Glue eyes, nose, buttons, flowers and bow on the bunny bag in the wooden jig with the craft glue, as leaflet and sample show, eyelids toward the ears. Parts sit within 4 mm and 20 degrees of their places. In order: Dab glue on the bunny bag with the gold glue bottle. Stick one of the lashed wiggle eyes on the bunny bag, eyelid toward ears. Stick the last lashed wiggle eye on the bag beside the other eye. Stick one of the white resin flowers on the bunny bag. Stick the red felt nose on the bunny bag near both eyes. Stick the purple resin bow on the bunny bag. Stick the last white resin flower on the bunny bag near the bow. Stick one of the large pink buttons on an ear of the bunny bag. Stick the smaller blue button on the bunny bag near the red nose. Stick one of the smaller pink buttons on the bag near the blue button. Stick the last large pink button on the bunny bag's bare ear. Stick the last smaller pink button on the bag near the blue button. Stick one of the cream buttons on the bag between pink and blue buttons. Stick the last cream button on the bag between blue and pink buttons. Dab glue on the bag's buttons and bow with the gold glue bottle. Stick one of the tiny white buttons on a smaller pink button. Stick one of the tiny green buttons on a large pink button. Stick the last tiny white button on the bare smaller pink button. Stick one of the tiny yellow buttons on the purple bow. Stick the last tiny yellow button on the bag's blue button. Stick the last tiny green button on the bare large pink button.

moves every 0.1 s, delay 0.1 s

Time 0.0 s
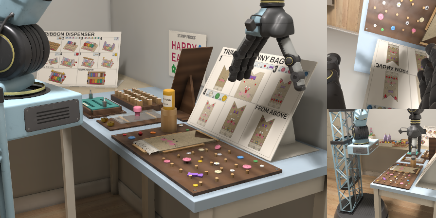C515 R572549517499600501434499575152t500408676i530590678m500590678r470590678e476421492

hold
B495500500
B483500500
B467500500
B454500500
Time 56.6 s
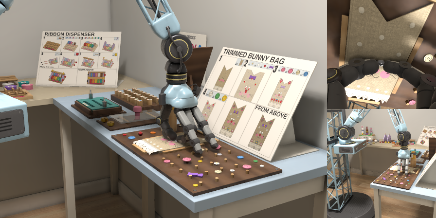C515 R515603549500600500567500426008t500483658i530621661m500514660r470616664e451438536

hold
Rt500498500m500502500
Rt500496500i500502499m500505500r500503497
Rt500498500i500503497m500504500r500506496
Ri500503497r500507495
Ri500503497r500505496
Ri500505496r500502498
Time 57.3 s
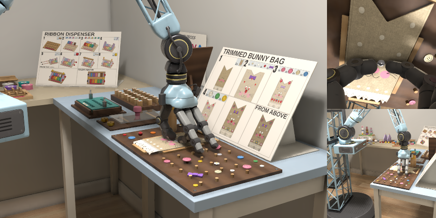C515 R515603549500600500567500426014t500480658i530620661m500518660r470623659e451438536

R500499500r500501499
Rr500504496
Ri500501499
hold
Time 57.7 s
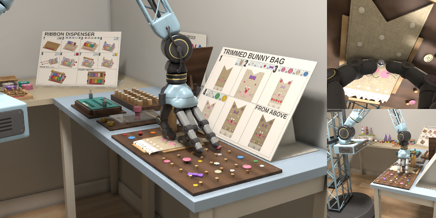C515 R515602549500600500567500426014t500480658i530625657m500518660r470622660e451438536

Rr500504496
hold
R500496500
R501493499499500500500
R506493494497500498500
R511497490495500496500
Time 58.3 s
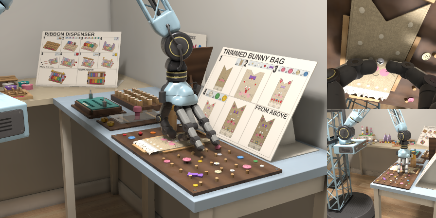C515 R516600548501600499567498426014t500480658i530625657m500518660r470622660e449437536

R509501492496500496500
R503503497
R500504499
R500504500
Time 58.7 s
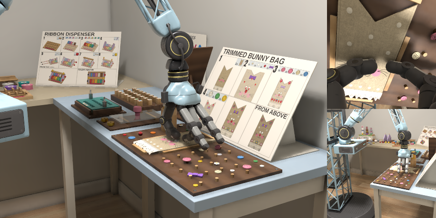C515 R518601546505600495567493426014t500480658i530625657m500518660r470622660e449438539

R500503500
hold
Rt500499501
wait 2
R500497500
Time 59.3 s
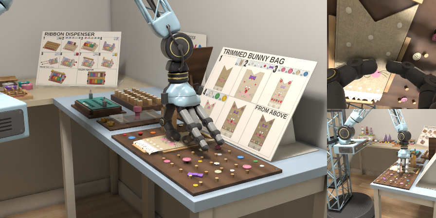C515 R518602546505600495567493426014t500481657i530625657m500518660r470622660e449438539

R501492499
R509485493500502501500
R519482486501504501500
R532487476502506502500
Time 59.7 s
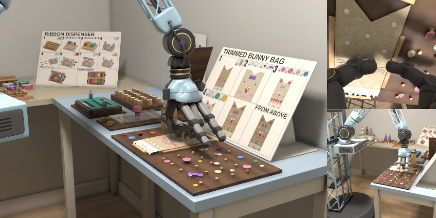C515 R522597543504600495565494424014t500480658i530625657m500518660r470622660e449436536

R540496468502508502500
R545502465503508502500
R543504467503508502500
R531510476502506501500
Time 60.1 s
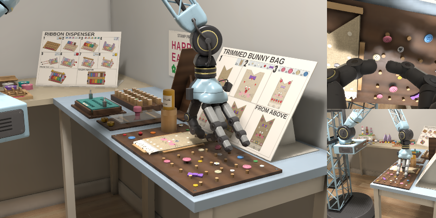C515 R539596530500600499556499417014t500480658i530625657m500518660r470622660e461441529

R518517487501504500500
R507514495
hold
hold
